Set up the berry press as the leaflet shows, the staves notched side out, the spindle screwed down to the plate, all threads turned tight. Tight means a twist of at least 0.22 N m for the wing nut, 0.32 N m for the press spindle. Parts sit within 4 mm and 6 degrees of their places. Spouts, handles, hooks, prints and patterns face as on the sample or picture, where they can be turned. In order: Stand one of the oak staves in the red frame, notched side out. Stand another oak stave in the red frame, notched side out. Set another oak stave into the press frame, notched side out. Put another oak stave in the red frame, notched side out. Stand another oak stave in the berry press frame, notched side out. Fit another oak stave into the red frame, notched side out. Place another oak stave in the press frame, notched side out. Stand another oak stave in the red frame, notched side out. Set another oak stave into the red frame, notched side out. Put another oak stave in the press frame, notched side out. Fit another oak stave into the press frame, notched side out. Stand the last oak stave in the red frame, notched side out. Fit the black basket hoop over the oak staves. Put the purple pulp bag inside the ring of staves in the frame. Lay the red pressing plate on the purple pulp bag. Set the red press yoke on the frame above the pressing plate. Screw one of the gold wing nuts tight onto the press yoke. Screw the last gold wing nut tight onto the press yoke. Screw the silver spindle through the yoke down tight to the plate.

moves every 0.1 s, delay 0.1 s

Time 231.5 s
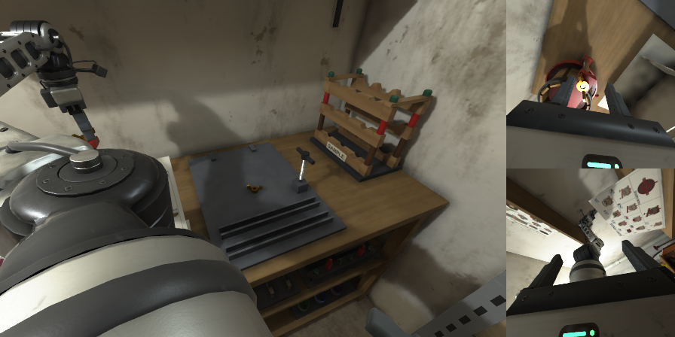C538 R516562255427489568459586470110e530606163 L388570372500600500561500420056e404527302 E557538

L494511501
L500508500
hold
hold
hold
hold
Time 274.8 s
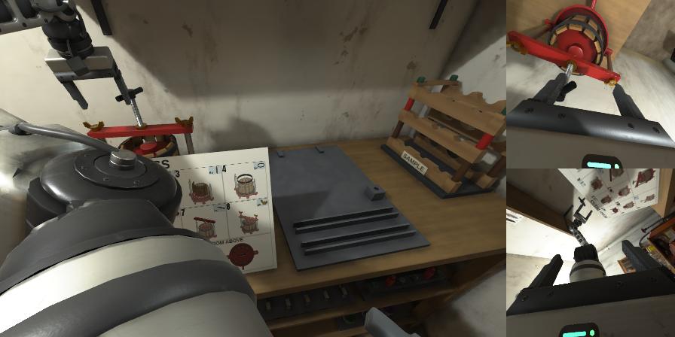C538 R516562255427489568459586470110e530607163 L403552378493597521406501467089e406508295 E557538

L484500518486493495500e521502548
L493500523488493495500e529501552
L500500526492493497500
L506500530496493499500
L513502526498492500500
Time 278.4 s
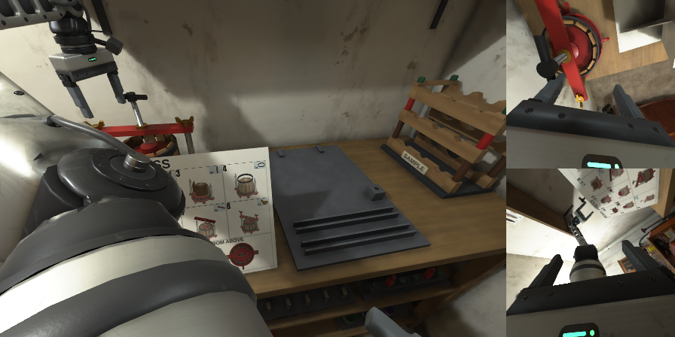C538 R516562255427489568459586470110e530607163 L406553378500600500468500405088e412505306 E557538

L509502530500491500500
L524502519500491500500
L533501504501492500500
L536501491501492500500
L534501478500492500500
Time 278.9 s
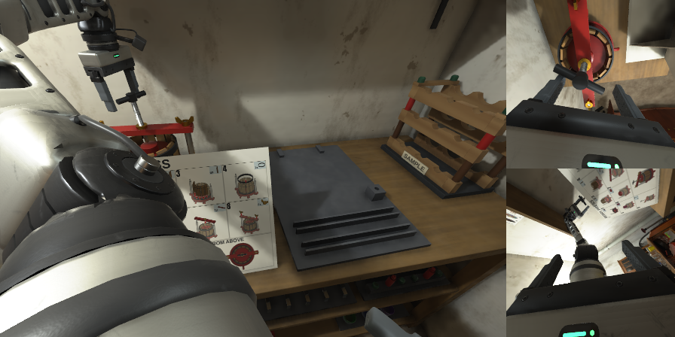C538 R516562255427489568459586470110e531607163 L418554384499600501484501401088e416504311 E557538

L527500469500492500500
L510500468500492499500
L492500473499493499500
L478500484499492499500
L471501497500492500500
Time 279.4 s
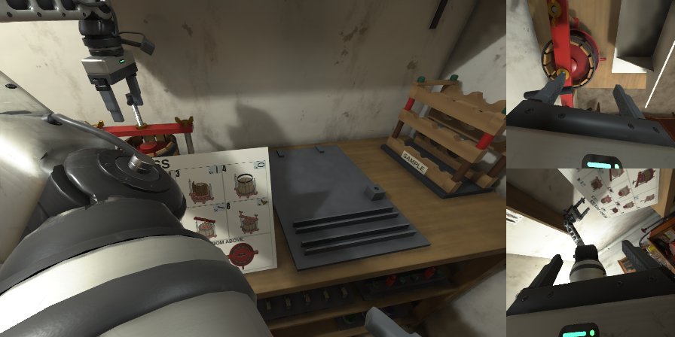C538 R516562255427489568459586470110e530607163 L420554371500600501498501400088e411500299 E557538

L468501511500492500500
L469501521499491500500
L483501529500491501500
L502501532500491501500
L520501524500492500500
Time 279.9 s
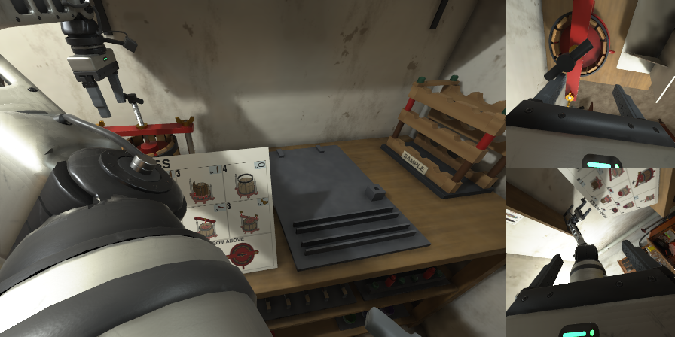C538 R516562255427489568459586470110e531607163 L411555381500600500514500401088e416503310 E557538

L532501514501492500500
L539501501501492500500
L541501491500492500500
L531501480500492500500
L517500472500492499500
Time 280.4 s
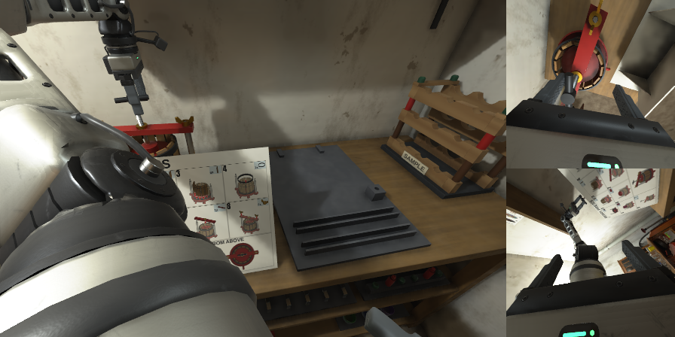C538 R516562255427489568459586470110e530607162 L428555380499600500529501404089e417499309 E557538

L498500473500492499500
L483500479500492500500
L471500490499492500500
L466500500499492500500
L468501513500491500500
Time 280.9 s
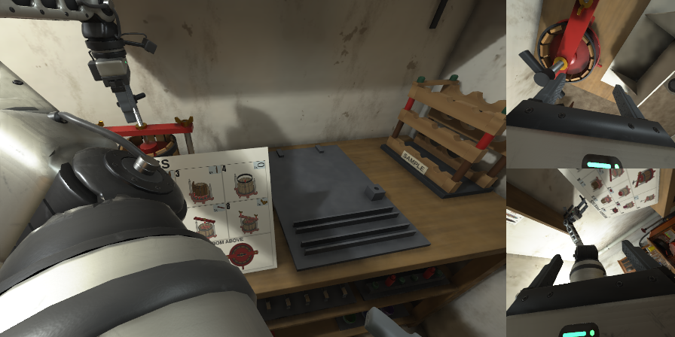C538 R516562255427489568459586470110e530607163 L420556373500600500543500410088e413497301 E557538

L477501524500491501500
L493501531500491501500
L511501530500492501500
L523501522501493501500
L529501513501493500500
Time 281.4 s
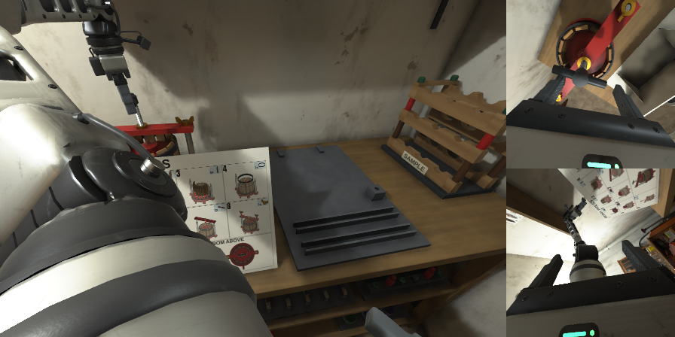C538 R516562255427489568459586470110e531607163 L419556385499600500556500417088e420501313 E557538

L529501506500495499500e504501507
L521501504500497499500
L492501507500498500500
L464500509
L468500506
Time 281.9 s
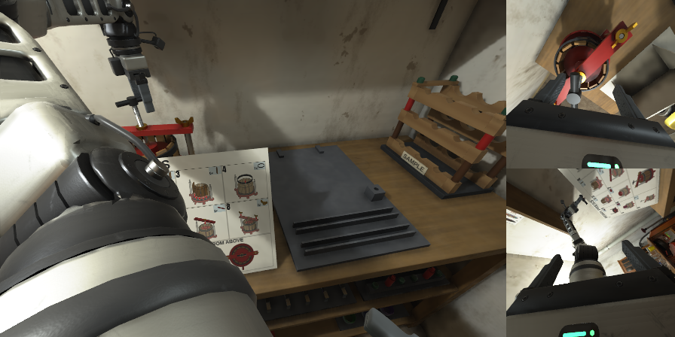C538 R516563255427489568459586470110e530606162 L420557389499600500562500422088e421503317 E557538

hold
L499500500
hold
hold
L500500500
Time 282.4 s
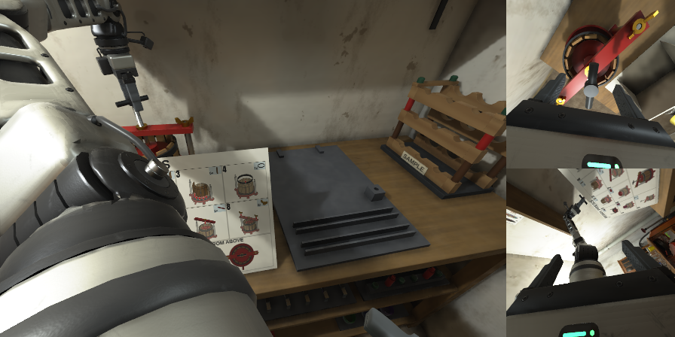C538 R516563255427489568459586470110e530606162 L417557390499600500562500421088e421504318 E557538

hold
L500500500500500500460
L500500500500500500460
L500500500500500500460
L500500500500500500460
L500500500500500500460
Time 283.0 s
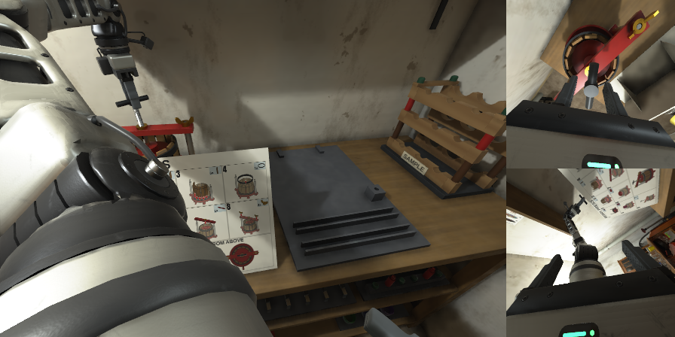C538 R516563255427489568459586470110e530606163 L417557390500600499562500421023e421504318 E557538

L499500501501500500477
hold
hold
L500500501501508500500
L499500501501521500500
L499500501500531500500
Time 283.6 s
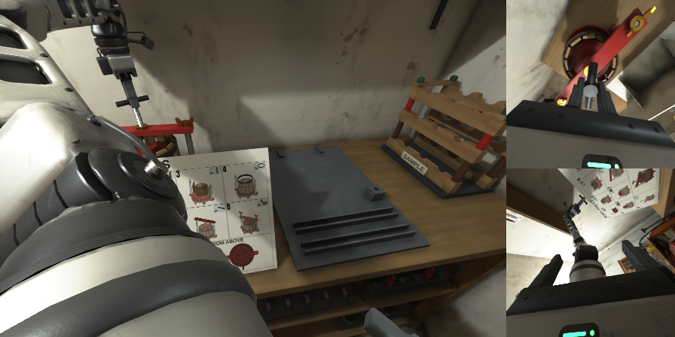C538 R516563255427489568459586470110e530606163 L417557389500600500550500413023e421504318 E557538

L499500501500535500500
L499500502501535500500
L499500502501536500500
L499500502501533501500
L499500502501528501500
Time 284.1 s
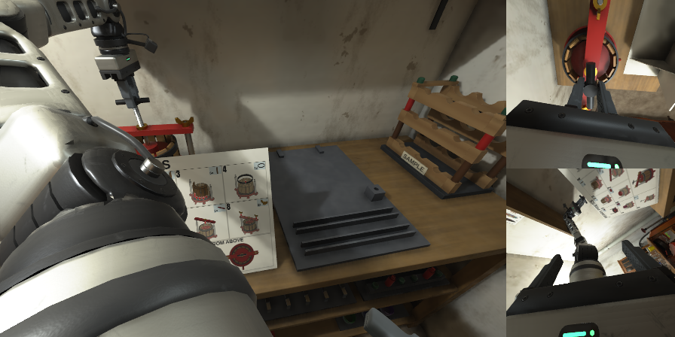C538 R516563255427489568459586470110e530606163 L417557389500600500491500400024e420507318 E557538

L500500502501520500500
L500500502501510500500
hold
hold
L500500502501502500536
hold
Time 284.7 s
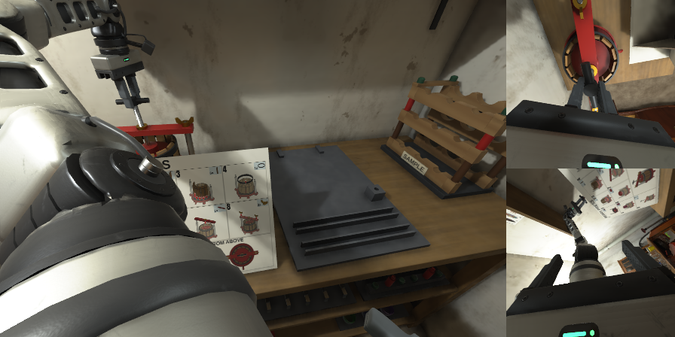C538 R516563255427489568459586470110e530606163 L417557390500600500476500403024e420507318 E557538

hold
hold
L501500500500501500500
hold
L507498498
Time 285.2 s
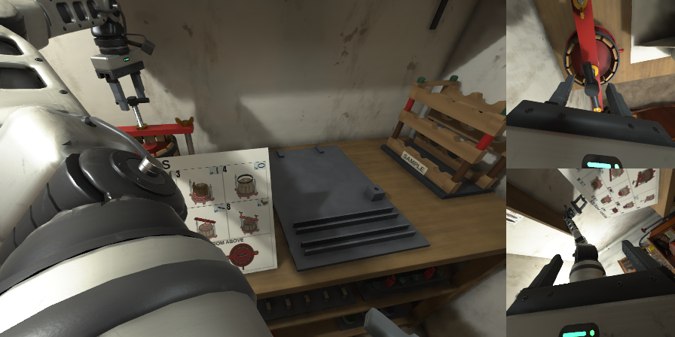C538 R516563255427489568459586470110e530606163 L417557390500600501474500403060e420507318 E557538

L519494494
L531490488
L540489481
L542491471
L539494461
